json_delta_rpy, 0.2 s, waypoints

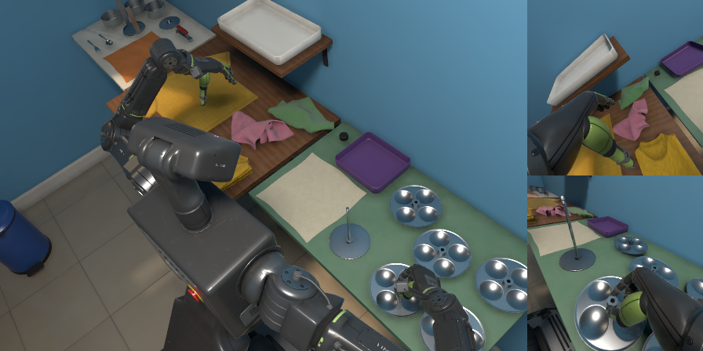R 337 -266 33, -22 45 -86, 90 43 0, 6, tips 15 31 124, 17 62 125, 6 44 68, -10 40 61, -21 40 55. L 376 429 318, 0 0 -100, -100 0 0, 96, tips 15 12 123, 21 -106 124, 4 -106 125, -13 -107 122, -28 -104 102. Base. Camera -121 -529 1182, 33 55 -77, 72 -67 -18

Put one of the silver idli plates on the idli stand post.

{"right": {"position": {"x": 0.2, "y": 4.0, "z": 24.0}, "rotation": {"roll": 0.0, "pitch": 0.1, "yaw": 0.5}, "grip": 0.00, "thumb": {"thumb_x": 1.9, "thumb_y": 15.1, "thumb_z": -4.9}, "index": {"index_x": 1.2, "index_y": -14.5, "index_z": -5.2}, "middle": {"middle_x": 0.0, "middle_y": 0.0, "middle_z": -2.2}, "ring": {"ring_x": 0.0, "ring_y": 0.6, "ring_z": -2.7}, "little": {"little_x": 0.2, "little_y": 0.0, "little_z": -1.3}}, "left": {"position": {"x": 0.1, "y": 0.0, "z": 0.0}, "rotation": {"roll": -0.1, "pitch": 0.0, "yaw": 0.0}}, "base": {"forward": 0.0, "left": 0.1, "turn_left": 0.0}}
